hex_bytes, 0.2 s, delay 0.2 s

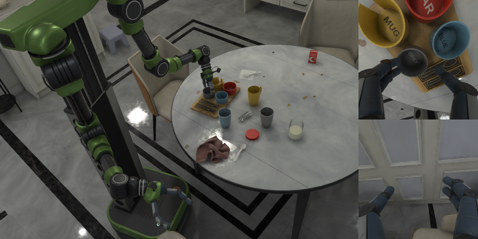R -165 1074 598, 71 26 -65, -67 0 -74, 100, tips 0 -59 145, 12 58 146, -12 58 146. L -16 1357 1576, 0 100 0, 30 0 -96, 69, tips 0 43 145, 12 -43 147, -12 -44 147. Base. Camera 2188, -10 71 70, 99 15 0

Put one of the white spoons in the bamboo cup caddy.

7FE8048048008008003528008008008008008008008008007B3A3D73880F7FE74EBA48007A7801800851801800851801800800800
